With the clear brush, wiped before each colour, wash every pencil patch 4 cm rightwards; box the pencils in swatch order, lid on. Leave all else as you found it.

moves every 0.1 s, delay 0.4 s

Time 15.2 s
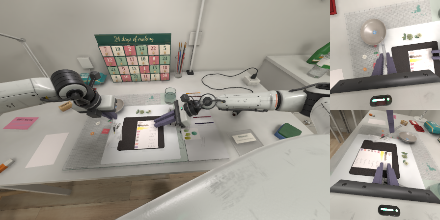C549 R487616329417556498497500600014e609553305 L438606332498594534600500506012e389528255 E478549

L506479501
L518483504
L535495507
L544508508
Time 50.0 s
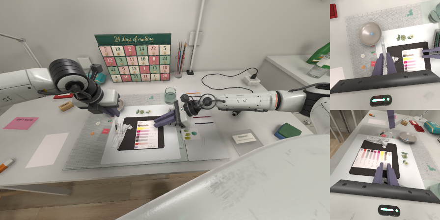C549 R487616329417556498497500600014e609554305 L442599331498594534600500506012e390527256 E478549

L498512500
L498521500
L504517500
L512505501
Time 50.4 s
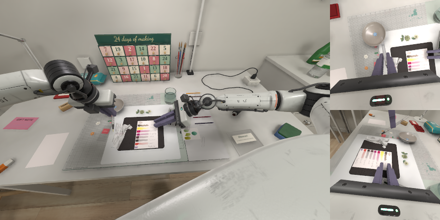C549 R487616329417556498497500600014e609554305 L439600332498594534600500506012e388528255 E478549

L517501500
L517500500
L503500500
L487500500
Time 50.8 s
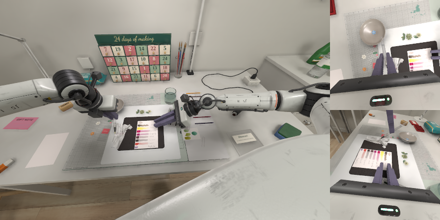C549 R487616329417556498497500600014e609553305 L440606332498594534600500506012e389531255 E478549

L479500500
L482500500
L497500500
L513500500
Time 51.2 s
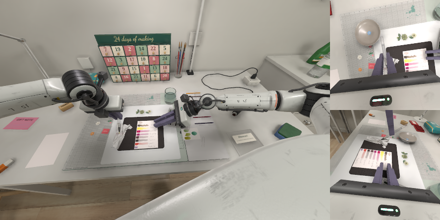C549 R487616329417556498497500600014e609554305 L444606332498594534600500506012e391531258 E478549

L521500500
L518500500e510496510
L503500500
L487500501
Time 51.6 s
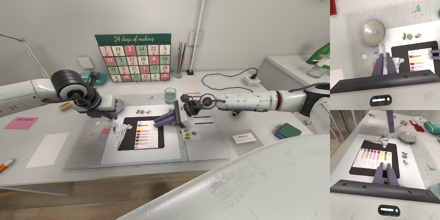C549 R487616329417556498497500600014e609553305 L439606331498594534600500506012e388531255 E478549

L479500501
L482501500
L497500500
L513500500
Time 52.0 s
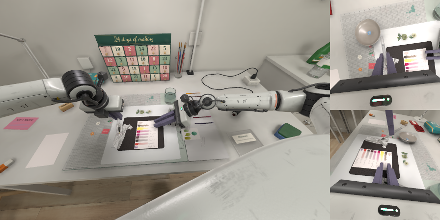C549 R487616329417556498497500600014e609554305 L443606331498594534600500506012e391530258 E478549

L520500500
L519498500
L511488500
L505479499
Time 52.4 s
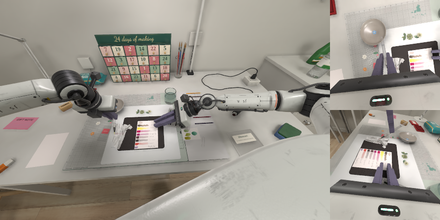C549 R487616329417556498497500600014e609554305 L439606332498594534600500506012e388531255 E478549

L511483491
L523493482
L532502475
L536506472
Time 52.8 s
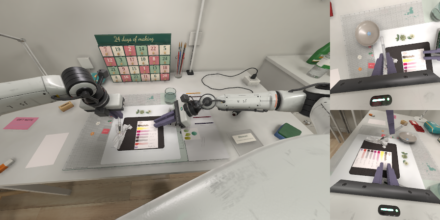C549 R487616329417556498497500600014e609554304 L445603331498594534600500506012e392530258 E478549

L534510473
L528511478
L516508487
hold
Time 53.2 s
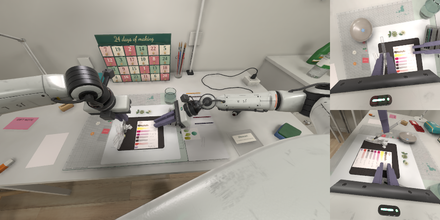C549 R487616329417556498497500600014e609554305 L456601323498594534600500506012e394527260 E478549

hold
hold
L500504501
L502507501
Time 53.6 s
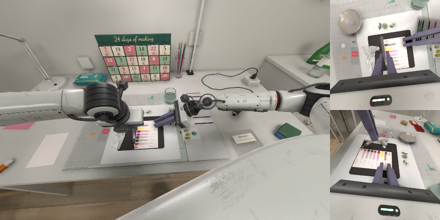C549 R487616329417556498497500600014e609554305 L466604315497594534600500506012e399528264 E478549

L507506502
L510502502
L500500502
L489500503
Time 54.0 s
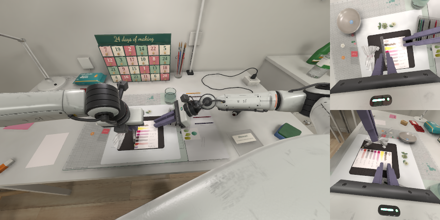C549 R487616329417556498497500600014e609554305 L466605315498594534600500506012e399529264 E478549

L496500502
L513500501
L524500501
L526500501e522498514
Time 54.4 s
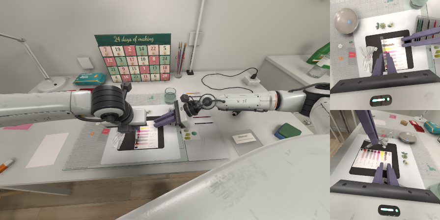C549 R487616329417556498497500600014e609554305 L467606316498594534600500506012e400529266 E478549

L526500502e522497513
L523499502
L513496500
L500493498
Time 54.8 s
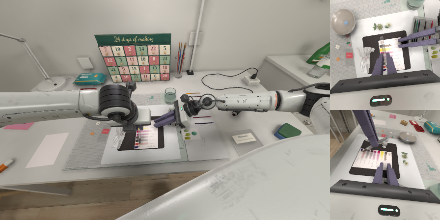C549 R487616329417556498497500600014e609554305 L473606317498594534600500506012e403530268 E478549

L480494497
L465497496
L465501497
L474504498
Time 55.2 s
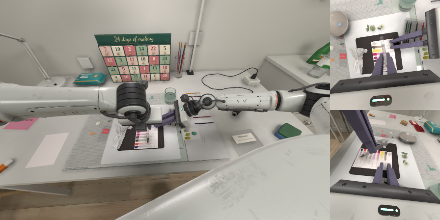C549 R487616329417556498497500600014e609554305 L480605317498594534600500506012e411528272 E478549

L487506499
L499506500
L509504501
L515502501
